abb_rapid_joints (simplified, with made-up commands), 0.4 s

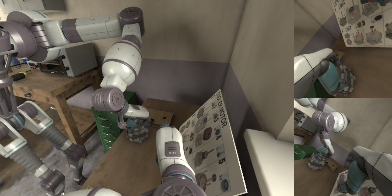R joints 77 30 -42 72 119 -80 -76, 771 -64 169, -9 56 -82, -14 81 57, 19, tips 24 31 133, 25 86 135, 8 54 93. L joints 123 22 -122 112 70 -96 141, 618 82 80, -14 11 -98, -62 -79 0, 0, tips 24 -45 133, 27 -70 135, 8 -54 86. Torso joints 457. Base. Camera 811 -359 535, -27 82 -51, 96 28 -4
T_ROB_R: MoveAbsJ [76.6,29.9,-42.3,71.6,119.3,-80.0,-76.1], v10, fine, tool0;
T_ROB_R: g_MoveTo 19.1;
T_ROB_R: Set_thumb [24.4,30.7,133.4];
T_ROB_R: Set_index [25.4,86.2,135.1];
T_ROB_R: Set_middle [8.4,54.2,92.5];
T_ROB_L: MoveAbsJ [123.0,22.1,-121.6,112.3,69.8,-96.1,141.2], v10, fine, tool0;
T_ROB_L: g_MoveTo 0.0;
T_ROB_L: Set_thumb [24.2,-44.9,133.1];
T_ROB_L: Set_index [27.3,-69.5,135.2];
T_ROB_L: Set_middle [8.4,-54.2,86.4];
Set_torso [456.9];
Set_base [0.0,0.0,0.0];

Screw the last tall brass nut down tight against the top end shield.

T_ROB_R: MoveAbsJ [76.7,30.0,-42.3,71.7,119.3,-80.0,-75.9], v10, fine, tool0;
T_ROB_R: Set_thumb [24.4,30.1,133.4];
T_ROB_R: Set_index [25.4,86.2,135.0];
T_ROB_R: Set_middle [8.4,54.8,92.7];
T_ROB_L: MoveAbsJ [130.9,30.8,-132.6,124.9,40.2,-68.1,104.2], v150, fine, tool0;
T_ROB_L: Set_thumb [25.2,-52.4,129.8];
T_ROB_L: Set_index [28.7,-62.9,131.9];
T_ROB_L: Set_middle [8.4,-54.2,81.2];
Set_torso [455.9];
Set_base [-0.1,0.0,0.0];
